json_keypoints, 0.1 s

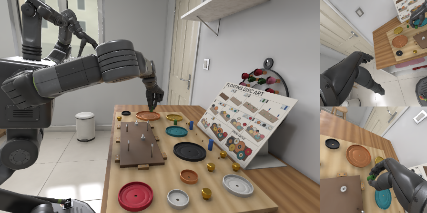R 529 -111 122, 0 0 -100, 77 63 0, 9, tips 15 34 125, 24 59 125, 6 57 126, -10 43 56, -22 42 51. L 281 250 347, 0 -1 -100, -100 0 0, 96, tips 15 12 123, 21 -106 124, 4 -106 125, -13 -107 122, -28 -104 102. Base. Camera 158 -883 372, 46 84 -27, 89 -46 7
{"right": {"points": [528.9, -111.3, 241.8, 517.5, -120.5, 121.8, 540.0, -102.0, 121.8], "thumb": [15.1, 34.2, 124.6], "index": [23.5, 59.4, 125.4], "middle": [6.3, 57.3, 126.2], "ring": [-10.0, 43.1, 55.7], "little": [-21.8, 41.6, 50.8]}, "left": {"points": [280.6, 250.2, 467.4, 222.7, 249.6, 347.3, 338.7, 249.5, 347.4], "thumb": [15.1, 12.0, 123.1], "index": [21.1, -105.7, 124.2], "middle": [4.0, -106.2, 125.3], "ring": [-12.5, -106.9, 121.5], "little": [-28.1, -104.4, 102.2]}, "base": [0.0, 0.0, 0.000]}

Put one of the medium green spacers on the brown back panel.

{"right": {"points": [480.0, -130.0, 241.7, 471.3, -136.5, 121.8, 486.8, -123.8, 121.7], "thumb": [15.3, 46.8, 120.6], "index": [22.5, 53.9, 123.4], "middle": [6.1, 50.8, 122.8], "ring": [-10.1, 43.4, 55.5], "little": [-21.4, 41.6, 50.8]}, "left": {"points": [280.6, 249.7, 467.7, 222.7, 249.1, 347.6, 338.7, 249.1, 347.7]}, "base": [0.1, 0.0, 0.000]}
